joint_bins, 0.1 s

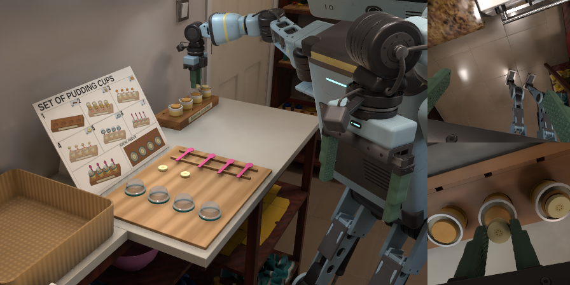R joints 88 113 -87 65 104 -79 10, 121 -819 978, -2 -1 -100, -86 -51 2, 27. L joints -16 140 40 80 129 -91 22, 507 362 1225, 0 0 -100, 0 -100 0, 110. Torso joints 464. Base. Camera 970 736 1560, -47 -77 -43, -86 51 2

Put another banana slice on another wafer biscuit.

128 128 127 128 128 129 128 61 128 128 128 128 128 128 128 255 128 128 128 128
